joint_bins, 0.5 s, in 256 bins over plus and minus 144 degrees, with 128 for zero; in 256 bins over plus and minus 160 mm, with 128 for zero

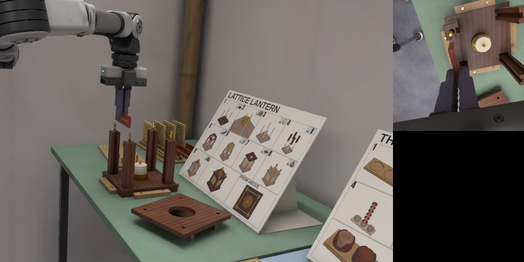R joints 93 102 -79 137 -74 89 -46, 536 -122 203, 0 0 -100, 100 2 0, 5. Torso joints 666. Base. Camera 160 -1197 420, 48 85 -22, 88 -47 9

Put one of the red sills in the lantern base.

128 127 125 129 125 127 128 0 128 128 128 128
